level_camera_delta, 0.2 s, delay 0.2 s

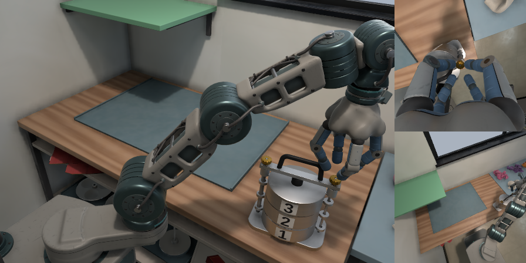R 313 442 554, 1 100 0, -15 0 -99, 33, tips 0 -26 158, 26 0 157, 0 26 157, -26 0 158. Base. Camera 667, 1 55 84, 100 -2 0

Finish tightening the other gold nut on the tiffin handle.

R501506500500422500499t500501500i499500500m500499500r501500500 B500500500
